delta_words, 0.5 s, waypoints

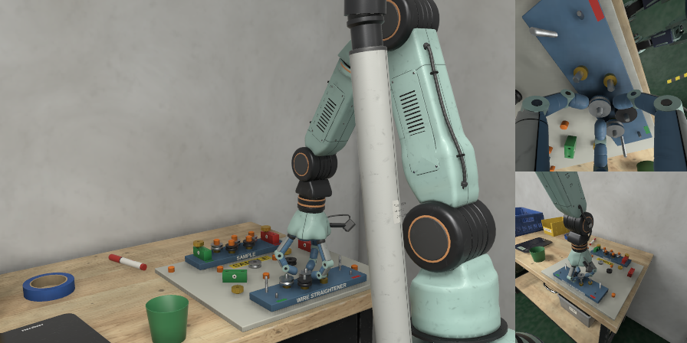R 96 462 1182, -8 100 1, -38 -2 -92, 38, tips 0 -28 133, 24 13 132, -23 12 132. Base. Camera 509, 0 19 98, 100 2 0

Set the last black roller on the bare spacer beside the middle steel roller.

R left 2 up 16 away 16 tipnear 1 cw 1 tipright 2 open 2t500500500i501501500m500501500 B500500500
